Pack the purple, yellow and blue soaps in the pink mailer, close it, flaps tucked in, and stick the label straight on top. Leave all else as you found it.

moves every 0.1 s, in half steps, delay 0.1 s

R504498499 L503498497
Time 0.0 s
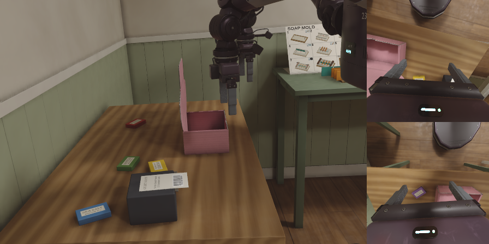C519 R554574590500600500510500400110e616484627 L527573494500600500510500400110e576491438

R504494499 L503494497
R501484498e495484497 L501484498e499488504
R501470498e493468498 L502472500e497474505
R504460499e493458498 L504460499e497464505
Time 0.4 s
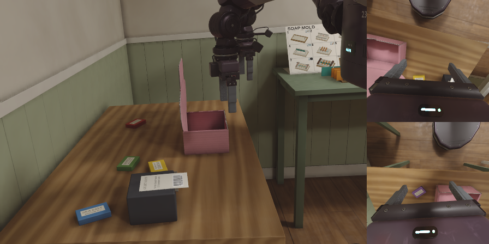C519 R554571590500600500510500400110e616480627 L527570494500600500510500400110e576488438

R504450499e497456497 L503452497e499458504
R504448499e497456497 L501450498e501458506
R501454498e495456497 L501454498e499460504
R501458498e493458498 L504460499e497462505
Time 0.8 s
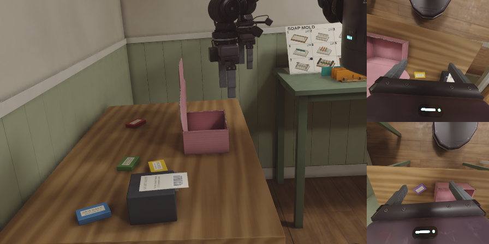C519 R554562590500600500510500400110e616473627 L527560494500600500510500400110e577480439

R501460498e493458498 L503460497e497462505
R503460497e495458497 L503460497e499462504
R504460499e495460497 L502460500e499462504
R504460499e495460497 L504460499e497464505
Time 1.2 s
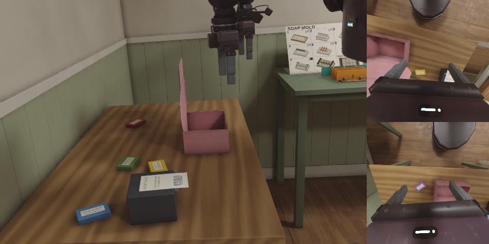C519 R554553590500600500510500400110e616464627 L527552494500600500510500400110e577471438

R502458500e495460497 L503460497e497464505
R501460498e493460498 L503462497e497464505
R503460497e493460498 L501460498e497464505
R504462499e493460498 L501462498e497464505
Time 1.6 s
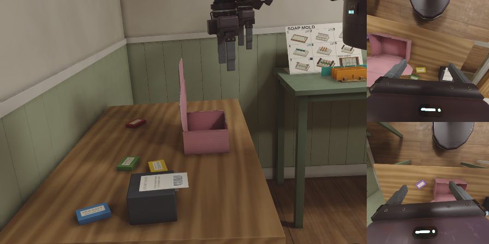C519 R554543590500600500510500400110e616454627 L527542494500600500510500400110e577461439

R504470499e492462500 L503470497e497466503
R503482497e489474499 L504484499e497480503
hold
R502498500
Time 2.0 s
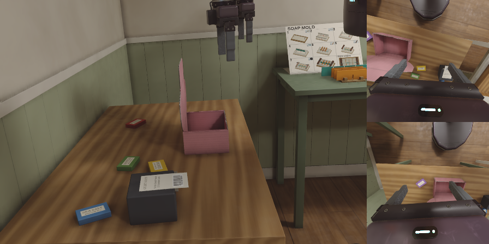C519 R554539590500600500510500400110e616448627 L528538494500600500510500400110e576456438

hold
L503496497
hold
B502500497
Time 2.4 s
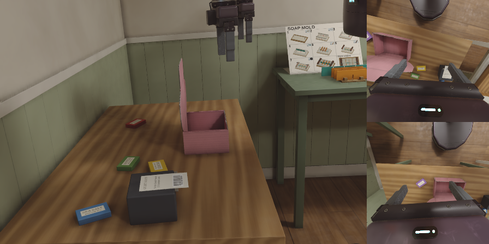C519 R554539590500600500510500400110e616448627 L527538494500600500510500400110e576456438

B509501489
B519503477
B529504466
B536504457
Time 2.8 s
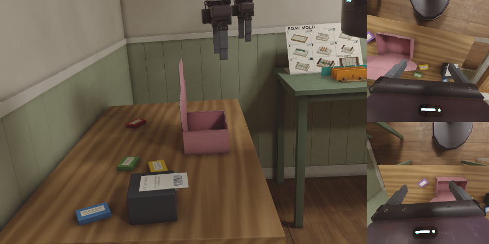C519 R553539595500600500503500400110e615448628 L520538500500600500503500400110e564456442

B541504452
B543505449
B543504448
B540504451
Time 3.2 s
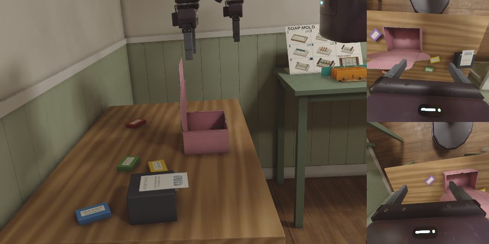C519 R547539607500600500488500401110e616448629 L500538518500600500488500401110e536456454

B535504457
B528503465
B520502476
B510501488
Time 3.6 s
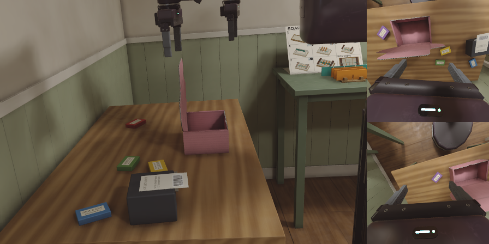C519 R545539616500600500477500403110e617449630 L489538533500600500477500403110e518456464

hold
hold
hold
hold
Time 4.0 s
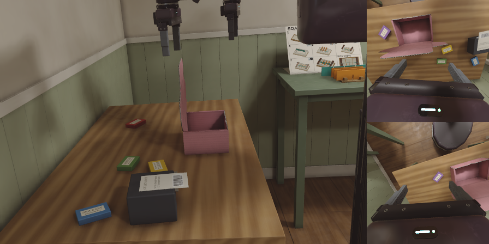C519 R546539616500600500477500403110e617449631 L490537533500600500476500403110e517456465

hold
hold
hold
hold
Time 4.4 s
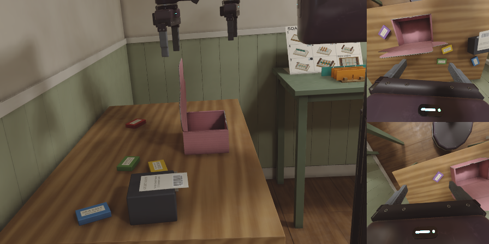C519 R545539616500600500477500403110e616448630 L489538534500600500476500403110e517456465

hold
R503498497
R500500502500498500500 L501500498
R500502510499496502500
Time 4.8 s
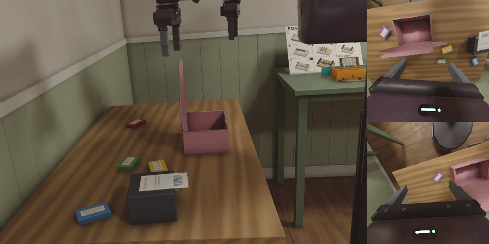C519 R546539616500600500477500403110e617448630 L489538533500600500476500403110e517456465

R502502518497494505500
R503504522496492507500
R504510526494488508500
R505516530494484508500e520536516
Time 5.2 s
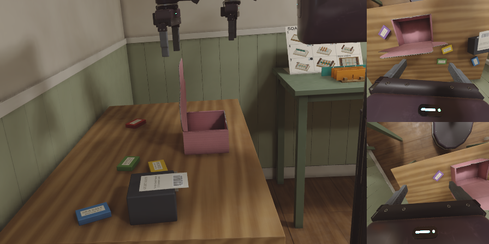C519 R546541622496600495484495401110e621453633 L489538533500600500476500403110e517456465

R505522530492480510500e523550519
R503530528493476512500e525554518
R502538524493472512500e515558517
R502546516491468513500e513568517
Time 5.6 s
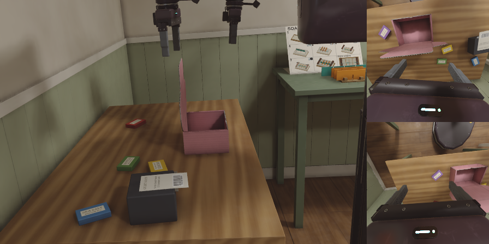C519 R546548628489599487503488401110e627465637 L489538534500600500476500403110e517456465

R500554506491462513500e504574517
R493562496493456512500e494578518
R488568484495450514500e481584515
R481570472495444514500e472586513
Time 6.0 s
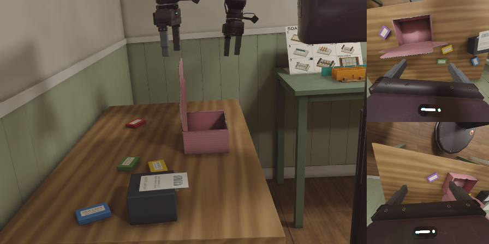C519 R544562628486596476537483409110e627481640 L489538533500600500476500403110e517456465

R474570461495440514500e459584510
R472570453497436513500e450576506
R466564447502430516500e441564502
R463556443504426516500e432556499
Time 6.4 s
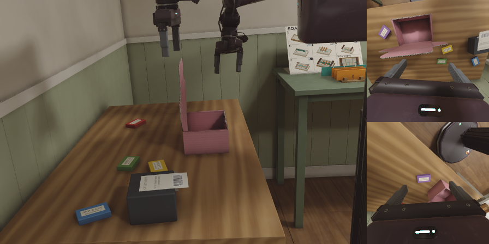C519 R538576621489594468572486433110e620493641 L489538533500600500476500403110e517456465

R466552445505426513500e422546495
R465544449507428513500e419534491
R466536457509430512500e421522489
R470528464511430512500e427512487
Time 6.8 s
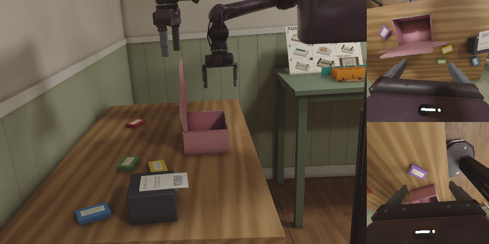C519 R530587609498595468598496482110e604503640 L489538533500600500476500403110e517456465

R472522472513434509500e428504485
R473516482514440507500e434498484
R476510487514446507500e440494484
R480506493512452505500e447490485
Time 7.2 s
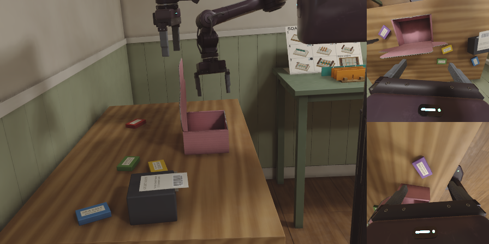C519 R523592604506597478595502531110e589504637 L489538533500600500476500403110e517456465

R481502499511462503500e455492485
R486500501509470504500e466494488
R492500500507478502500e473494490
R496498499504486501500
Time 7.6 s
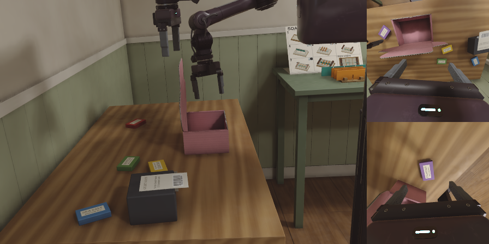C519 R519593604508599487582501557110e581502634 L489538533500600500476500403110e517456465

R498496499
hold
hold
R501498498502500500500
hold
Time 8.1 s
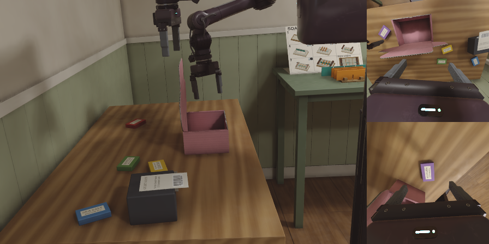C519 R518593604508599488580500560110e579501633 L489538533500600500476500403110e517456465

R503508497500500500464
R507536494e486502493
R508568492e478514487
R503590495
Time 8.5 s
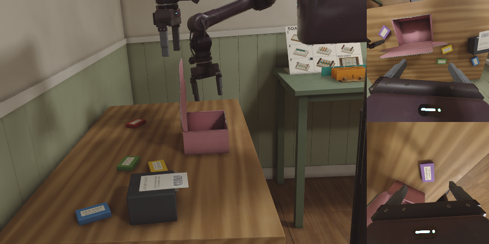C519 R519597604509599489580500560106e578502633 L489538533500600500476500403110e517456465

R503596497
R501580498502500501500
R503554497502500501464
R503522497
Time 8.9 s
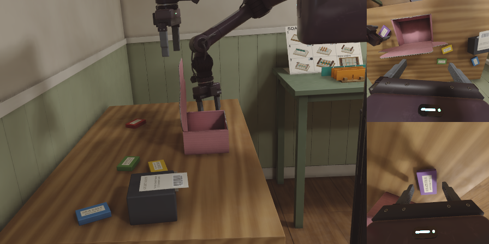C519 R519617603509599489580499560074e574509629 L489538534500600500476500403110e517456465

hold
R501498498
R501490498 L498504490500498500464
R500462498 L486516470500494502500e501494487
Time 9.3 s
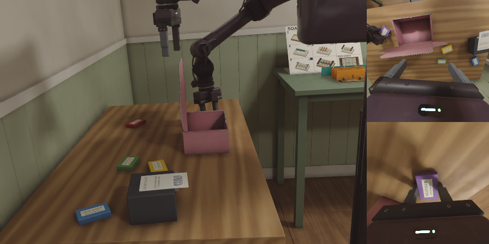C519 R520620603509599489580500560049e574511628 L489538533500600500477500403110e517456465

R500432498 L474528445500490506500e498496468
R501406498 L459542418500484508500e491514449
R503396497 L450556399500480508500e488528435
R501410496 L444560392500478510500e487538433
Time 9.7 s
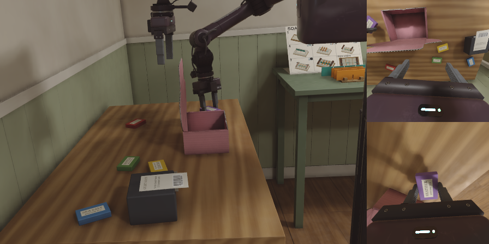C519 R519604604508599490580500560049e578503633 L482546520496600499486499401082e516458453

R501440498e497468505 L442560391499478511500
R502470500 L442562393499478511500
L442560393499478513500
L444560392499478513500e500548444
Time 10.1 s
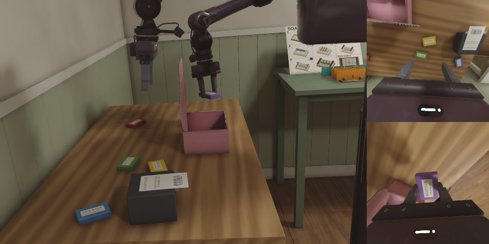C519 R519593603508599490580500560049e579498634 L470558499489599498501498400074e515464441

L444558392499478511500e502560444
L444558390499478511500e504566450
L444560390499478511500e508562457
L444560392499478513500e508562465
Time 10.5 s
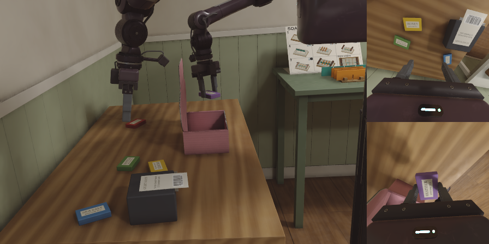C519 R519593603508599489580500560049e579498634 L457572475482598494519497402074e516476428

L442560393499478513500e508548475
L442560393499478513500e501544489
L447562402499480511500e502554500
L460572423500484508500e493556514
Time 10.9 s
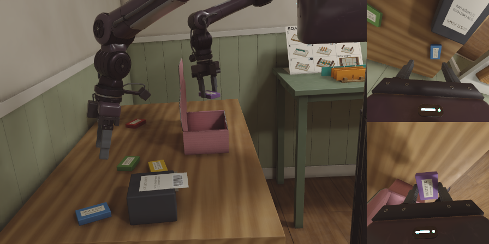C519 R519593603508599490580500560049e579498634 L444586450475596489535499406074e519487421

L473578449500490506500
L486570479501496504500
L498550500
L504522507500500502500
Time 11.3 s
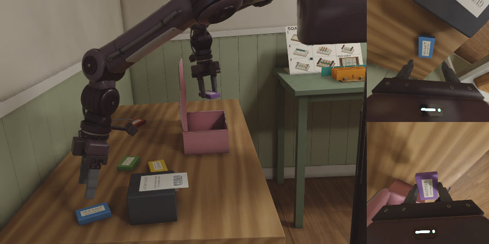C519 R519593603509599490580499560049e579498634 L438604437473595487543500410074e518499425

L503504503
hold
hold
hold
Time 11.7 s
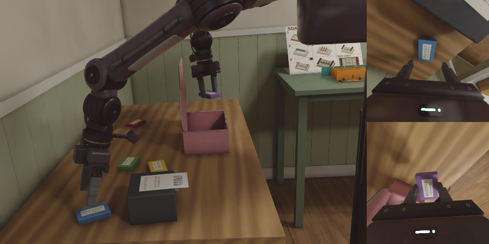C519 R519593603508599490580500560049e579498634 L438606438472595487543500410074e518500425

hold
R504498499 L504496501
hold
L504496501
hold
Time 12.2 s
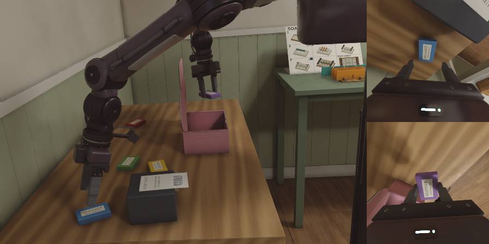C519 R519593603508599490580500560049e579498634 L438605438472595487543500410074e518500425

hold
L500528502500502500500
L500556506
L503562505500502500500
L502550501500502502464
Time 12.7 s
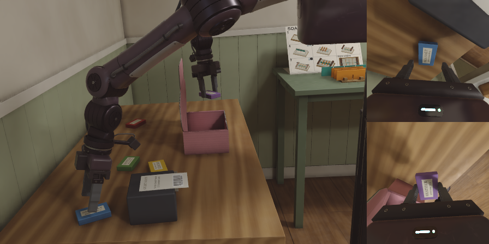C519 R519593603508599490580500560049e579498634 L438612439473595487543500410074e517504428

L504526499
L504506499
hold
hold
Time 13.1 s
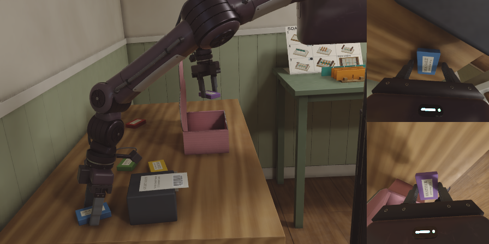C519 R519593603508599490580499560049e579498634 L437619439472595487542500409074e517509432

hold
hold
hold
L504492499
L504468499
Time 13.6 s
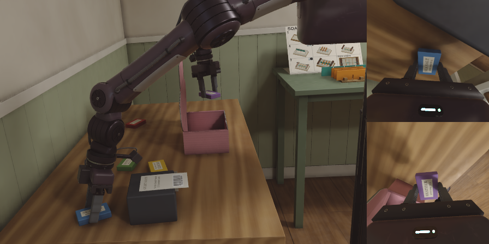C519 R519593603508599490580500560049e579498634 L438619439472595487542500409049e517509432

L502438500e494458485
L502410500
L504396499
L504408499
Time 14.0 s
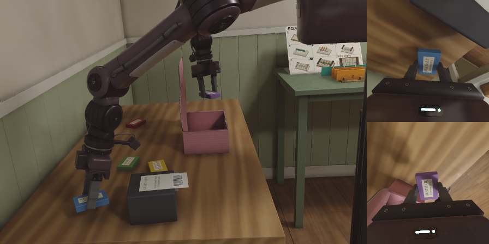C519 R519593603509599490580499560049e579498634 L437607439471595487542501409049e517500426

L502432500
L502464500
hold
hold
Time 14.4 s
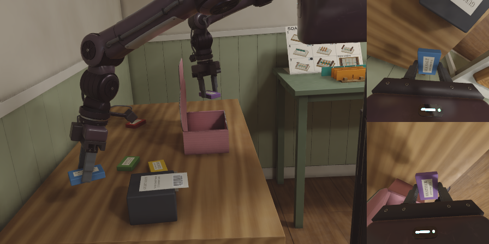C519 R519593603508599490580500560049e579498634 L438592439472595487542501409049e519493421

hold
B500499501
B498492505
B494480514
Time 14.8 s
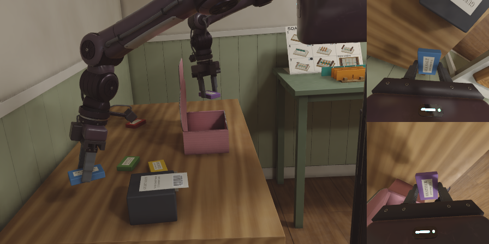C519 R519593603509599490580499560049e579498635 L438592439472595487542500409049e520493421

B491466524
B488455531
B486449535
B486446537
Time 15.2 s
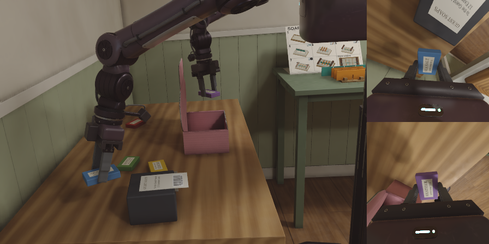C519 R520593610509599490575499566049e577498648 L452592440473595485549501413049e537493429

B487447536
B488454532
B490464526
B494476517
